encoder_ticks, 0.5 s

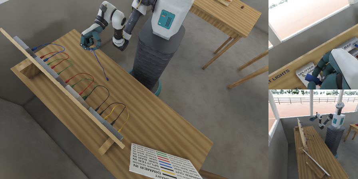R joints 35 11 134 4 -103 78, 513 -255 452, 69 50 -53, 58 -81 0, 3, tips 18 33 107, 19 57 107, 7 45 63, -10 43 56, -22 41 51. Torso joints 427. Base. Camera 827 84 1009, -38 -8 -92, -45 89 11
2441,2168,3570,2091,874,2937,3,18,33,107,19,57,107,7,45,63,-10,43,56,-22,41,51,427,0,0,2048

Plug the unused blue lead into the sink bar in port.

2359,2093,3546,1978,947,2889,0,18,37,105,19,54,106,7,45,63,-11,43,56,-21,41,51,427,0,0,2048
